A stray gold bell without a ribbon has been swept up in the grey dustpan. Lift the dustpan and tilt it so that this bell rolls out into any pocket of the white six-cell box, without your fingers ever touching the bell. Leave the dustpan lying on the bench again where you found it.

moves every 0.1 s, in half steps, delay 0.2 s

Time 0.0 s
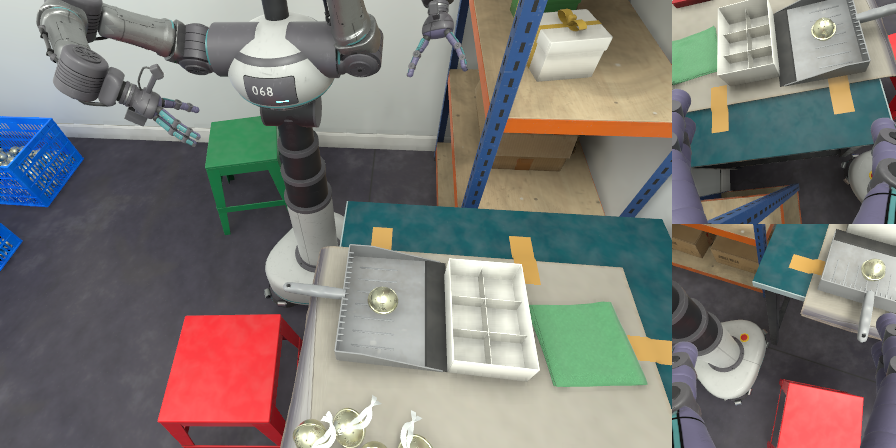C553 R431604388573567510523490403083t500450596i508549597m492549597e376573434 L540603417495566425408526529083t500550596i508451597m492451597e496554429

hold
L503502496502498502500t500496500i500504500m500504500
L506506485503494505500t500493500i500507500m500507500e504510472
L511514465507488509500t500490500i500510500m500510500e505520452
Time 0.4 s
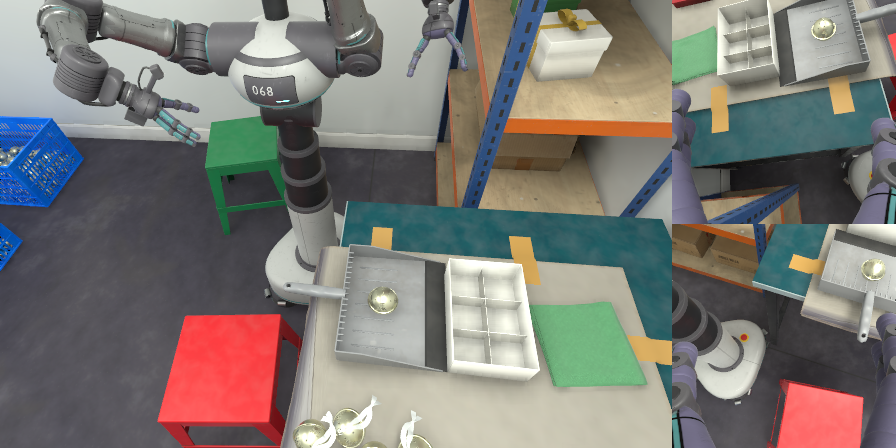C553 R431604389573567510523490403083t500450596i508549597m492549597e376573434 L540603417495566425408526529083t500550596i508451597m492451597e496554430

L517522448512482516500t500489500i500511500m500511500e502528442
L517528436514476518500t500491500i500511500m500511500e494536439
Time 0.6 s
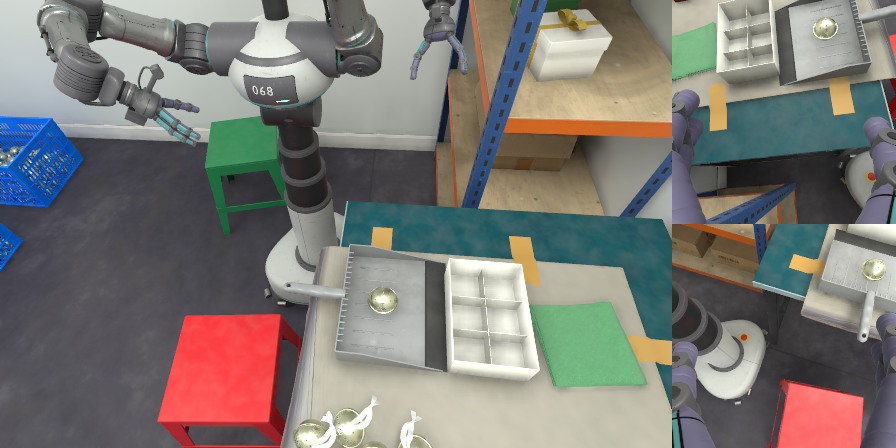C553 R431604389573567510523490403083t500450596i508549597m492549597e376574435 L541604415495567426406523527078t500545596i508456597m492456597e496555427

L512530427514472518500t500493500i500511500m500511500e484542439
L505532424514472516500t500495500i500510500m500510500e474548444
